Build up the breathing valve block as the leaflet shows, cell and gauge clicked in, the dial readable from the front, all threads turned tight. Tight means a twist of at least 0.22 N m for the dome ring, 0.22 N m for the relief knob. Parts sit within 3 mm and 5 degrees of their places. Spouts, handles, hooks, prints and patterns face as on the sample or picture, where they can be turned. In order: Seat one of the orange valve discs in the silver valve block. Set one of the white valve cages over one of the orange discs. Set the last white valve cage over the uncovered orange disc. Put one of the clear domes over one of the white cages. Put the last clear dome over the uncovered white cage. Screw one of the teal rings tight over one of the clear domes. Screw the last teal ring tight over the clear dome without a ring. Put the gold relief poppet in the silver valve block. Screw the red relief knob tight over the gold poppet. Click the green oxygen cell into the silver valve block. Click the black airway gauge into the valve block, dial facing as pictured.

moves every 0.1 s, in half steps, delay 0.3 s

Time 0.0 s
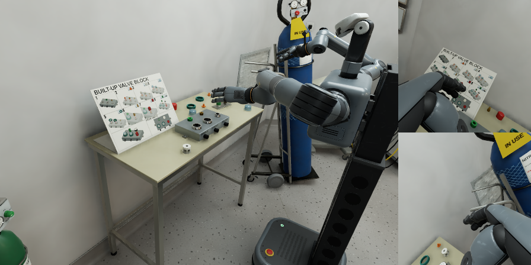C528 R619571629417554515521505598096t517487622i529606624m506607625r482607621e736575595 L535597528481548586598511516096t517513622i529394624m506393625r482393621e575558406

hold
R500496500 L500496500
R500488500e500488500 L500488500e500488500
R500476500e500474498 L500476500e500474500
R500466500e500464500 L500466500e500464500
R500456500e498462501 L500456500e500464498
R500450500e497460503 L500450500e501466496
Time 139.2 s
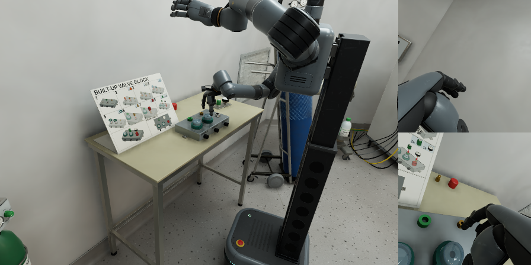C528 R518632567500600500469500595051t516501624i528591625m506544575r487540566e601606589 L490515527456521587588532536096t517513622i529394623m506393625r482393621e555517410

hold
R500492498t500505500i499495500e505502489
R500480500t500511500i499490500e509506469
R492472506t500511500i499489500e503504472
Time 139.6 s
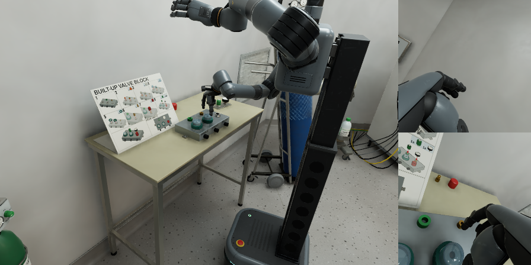C528 R518632567499600500469500595051t516501624i528591625m506544575r487540566e601606589 L490515528456521587588532536096t517513622i529394623m506393625r482393621e555517410

R479470520498498501500t500511500i499489500e487498493
R458476539495494505500t500510500i499489500
R438494559492488508500t500509500i499495500
R427510573491484510500t500502500i500498500
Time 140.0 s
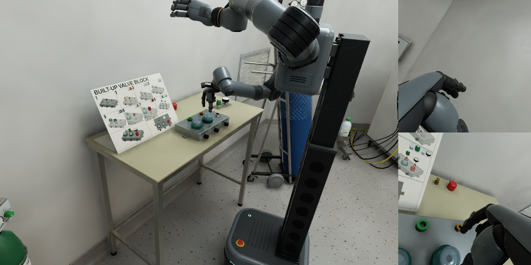C528 R517628568499600500468500595036t517511624i527581625m506544575r487540566e602607584 L490515528456521587587532536096t517513622i529394623m506393625r482393621e554517410

R424518576489482512500t501504499i499490498m500500499e485482560
R424524574488482514500t500499500i500497500m500500501e485476570
R424526574488482516500t501503499i500496499m500500501e488476559
R422528574486480515500t500501500i500503500
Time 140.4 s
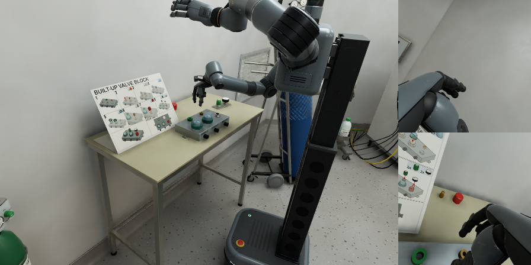C528 R500628583493599492457505590023t517519624i526572625m506544575r487540566e597604594 L489515528456521587588532536096t517513622i529394623m506393625r482393621e554517410

R422530574487480513500i500502500
R422532574488482514500m500500499
R422532574488482516500
R423534572488482516500
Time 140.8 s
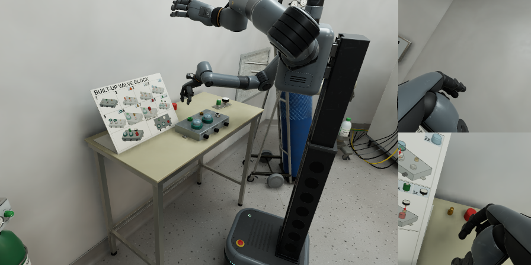C528 R485633596487597482446508584020t517521623i526570624m506544576r487540566e594600602 L490515528456521587587532536096t517513622i529394623m506393625r482393621e554517410

R426536568488484514500
R434538558491486510500
R446540543494492509500
R463536524
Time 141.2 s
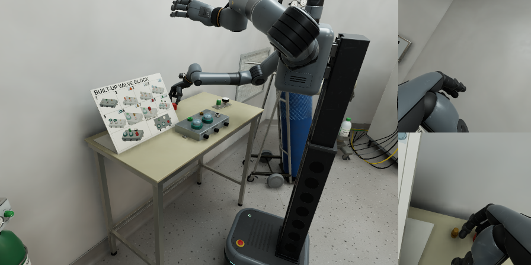C528 R468640611481594471434510574020t517521623i526571625m506544575r487540566e586594606 L490515528456521587587532536096t517513622i529394623m506393625r482393621e554517410

R481528510500500502500
R494518501
hold
hold
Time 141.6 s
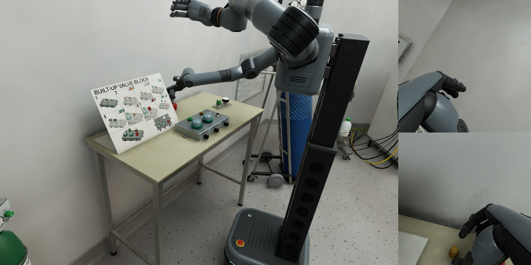C528 R457649619479591466430510570020t517521623i526571625m506544575r487540566e572584603 L489515528456521587587532536096t517513622i529394623m506393625r482393621e554517410

hold
hold
R497510497t500504500i500496500
R494518492
R494518490t500504500i500496500
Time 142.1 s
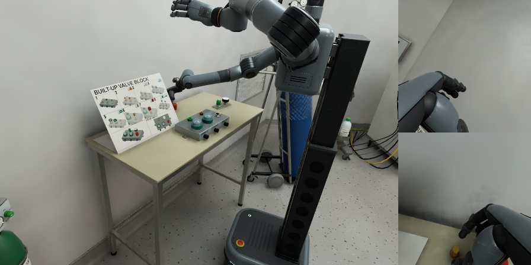C528 R457650618479592466430510570020t517521623i526571625m506544575r487540566e572583602 L490515528456521587588532536096t517513622i529394623m506393625r482393621e554517410

R496516493t500501500i500499500
R499508498t500507499i499493498m500500499
Rt500501500i500499500m500500501
Rt500505499i499495499m500500499
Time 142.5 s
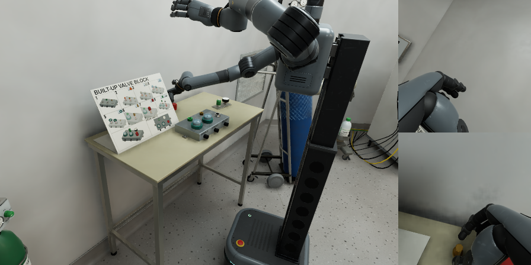C528 R456653617479592466430510570015t517525623i525567625m506544575r487540566e569582599 L489515528456521587588532536096t517513622i529394623m506393625r482393621e554517410

Rt501516495i499485495m500500498r500501498
Rt500502501i500499501m500500501r500500501
Rt499496502m500500501r500500501
Rt500497501i500502501m500500501r500500501
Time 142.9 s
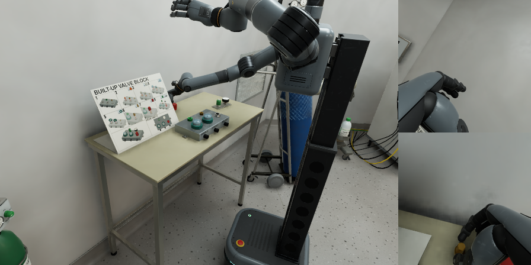C528 R456654617479592466430510570008t517529623i525563624m506544574r487540566e568581598 L490515528456521587588532536096t517513622i529394623m506393625r482393621e554517410

Rt501507498i500493498m500500497r500500497
Rt501511497i499490497
Rt500503501i500498501m500500501r500500501
Rt500499500i500501500m500500502r500500502
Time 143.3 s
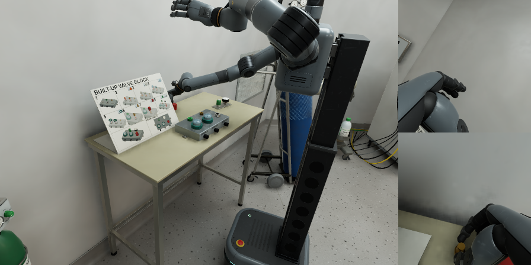C528 R456654617479592466430510570007t517530623i525562625m506544575r487540567e568581598 L490515528456521587588532536096t517513622i529394623m506393625r482393621e554517410

Rt501503499i500497498m500500499r500501500
R500502500t502508498i500493497m500500497r500500497
hold
Rt501507498m500500497r500500497
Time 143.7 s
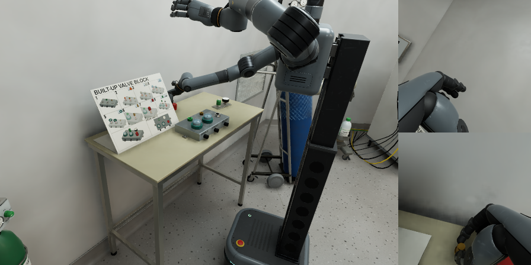C528 R456654617478592466430510570003t516533623i525559624m506544574r487540566e568581598 L490515528456521587588532536096t517513622i529394623m506393625r482393621e554517410

Rt501507498i499492498m500500497r500500497
Rm500500497
R500498500m500500497r500500497
R500488500
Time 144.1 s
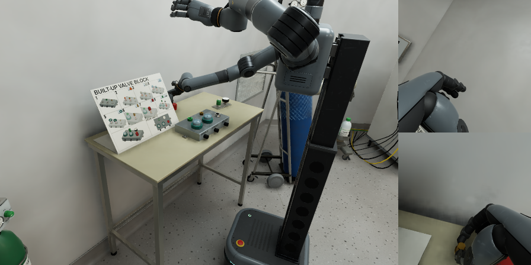C528 R456654617479592466430510570000t517534623i525559624m506544570r487540562e568581598 L490515528456521587588532536096t517513622i529394623m506393625r482393621e554517410

R505474497t502508498i499491497m500500497r500501497
R521458491500502500500e549532537
R543450484498508500500
R572454474495516497500t502509498m500501498r500501499
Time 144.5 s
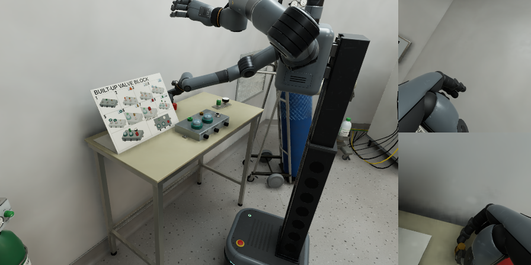C528 R455652617479592466430510570000t516534623i525558624m506544567r487541559e570583600 L489515528456521587588532536096t517513622i529394623m506393625r482393621e554517410

R590460466493524496500
R600468462491528496500
R602476461491528496500e586546492
R602482463491528496500e581540487
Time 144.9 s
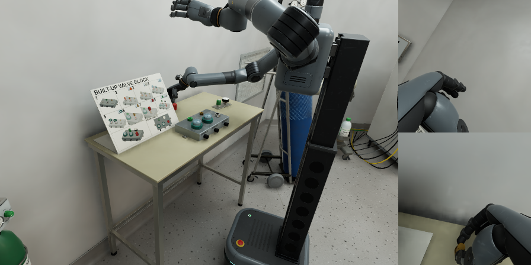C528 R464643613477591466435511575001t516534623i524558624m506544565r487542557e583591606 L489515528456521587588532536096t517513622i529394623m506393625r482393621e554517410

R600484461489528493500e578536476
R602484461489528493500e574530468
R603484459491528494500e574526465
R603486459491528494500e573522460
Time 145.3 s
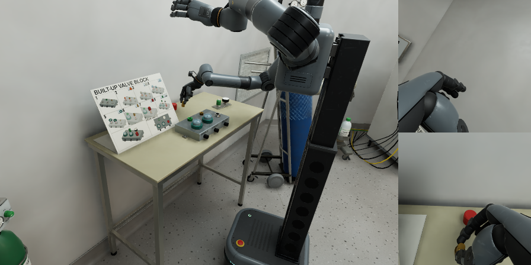C528 R486637606472590466452518586001t516534623i524558624m506545563r487542557e603602605 L489515528456521587588532536096t517513622i529394623m506393625r482393621e554517410

R601488459491528496500e572518458
R598492460491526496500e574512456
R596498462491524494500e572506458
R580508468493516494500e566500467
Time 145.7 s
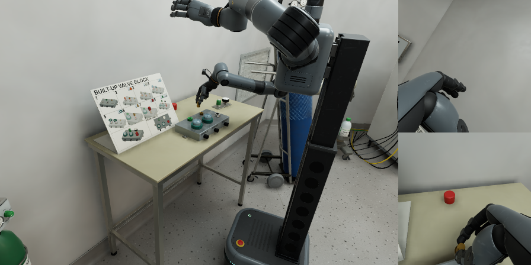C528 R512633597467588466475526593001t516534623i524558624m506545563r487542557e624609595 L490515528456521587588532536096t517513622i529394623m506393625r482393621e554517410

R562516474497508497500e557496479
R537520484 L500500500
R516520492
R507514498499500498500
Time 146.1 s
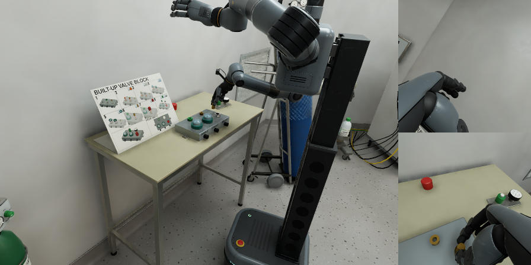C528 R531633590464587467490532594001t516534623i524558624m506545563r487542557e639609588 L490515528456521587588532536096t517513622i529394623m506393625r482393621e554517410

hold
Rt503509498r500501500
hold
hold
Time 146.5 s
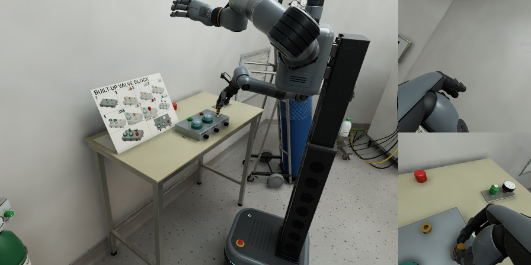C528 R534636588464587467492532594001t516534623i524558624m506545563r487542557e642609588 L490515528456521587588532536096t517513622i529394623m506393625r482393621e555517410

R498500501498500501500
R497502503495500503500
R500504502496500501500
R500506500
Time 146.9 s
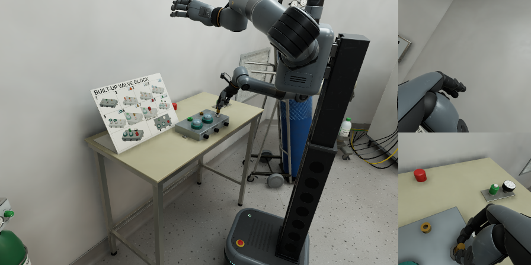C528 R534636588465587467492532594001t516534623i525558624m506545563r486543557e642609588 L490515528456521587588532536096t517513622i529394623m506393625r482393621e555517410

R500508500
R500508500
R500506502
R499502504
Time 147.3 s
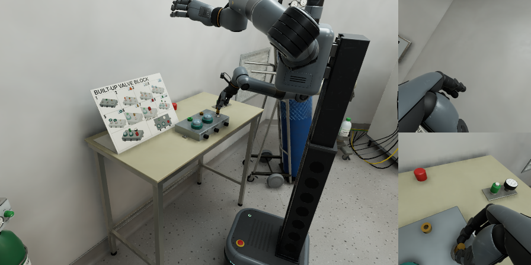C528 R534637589464586465491535593001t516534624i525558624m506545563r486543557e642609587 L490515528456521587588532536096t517513622i529394623m506393625r482393621e555517410

R501500504502500500500
R501500502504500501500
R501502496514500501500
R500504490524500502500
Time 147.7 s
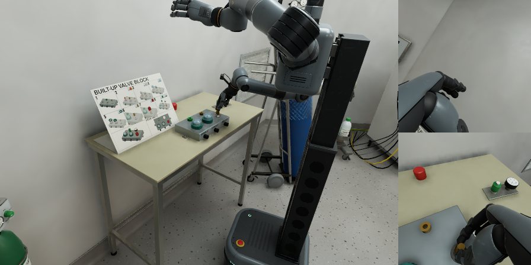C528 R534639589464586465491535593001t516534624i525558624m506545563r486543557e642609587 L490515528456521587588532536096t517513622i529394623m506393625r482393621e555517410

R501508488530500503500
R501510486530500503500
R500512490518500500500
R501512496e499498506
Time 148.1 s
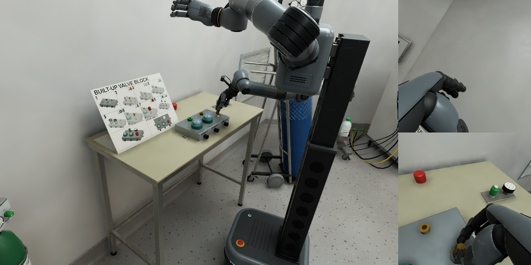C528 R534639588463590476491522597001t517534624i525558624m506545563r486543557e643608588 L490515528456521587588532536096t517513622i529394623m506393625r482393621e555517410

R500508500
hold
hold
hold
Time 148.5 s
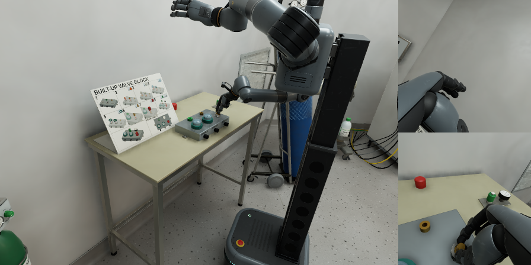C528 R534642587462592487491510599001t517534624i525558624m506545563r486543557e642608588 L490515528456521587587532536096t517513622i529394623m506393625r482393621e555517410

hold
R500500500t502507498i499493498
Rt501502499i500498499
Rt500499500i500501500
Rt500499500i500501500
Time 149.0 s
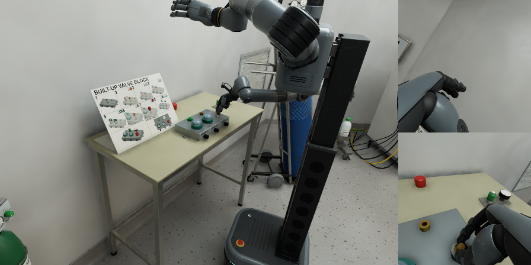C528 R534642587462592486491511599001t517534624i525558624m506545563r486543557e642608589 L490515528456521587588532536096t517513622i529394623m506393625r482393621e555517410

R500500500t500498500i500502500
R502498500t500498500i500502500
R504490501t500494500i500506500m500500502r500499501
R503478503t500489500i501511500m500499506r500499505
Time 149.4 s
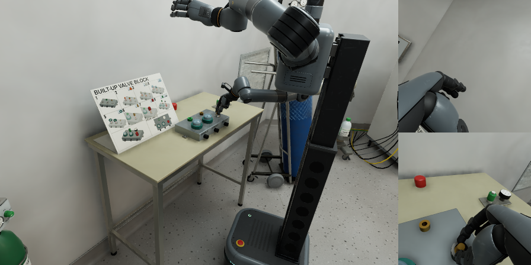C528 R534642587462592486491511599004t516533624i525560625m506545563r486543557e642608589 L490515528456521587588532536096t517513622i529394623m506393625r482393621e555517410

R501468506t500485500i501515500m500498507r500497507
R493462511t501483500i502518500m500499507r500498507
R471472526502494499500t500485500i501514500m500500506r500499505
R447484541505484495500t500490500i501509500e450502535
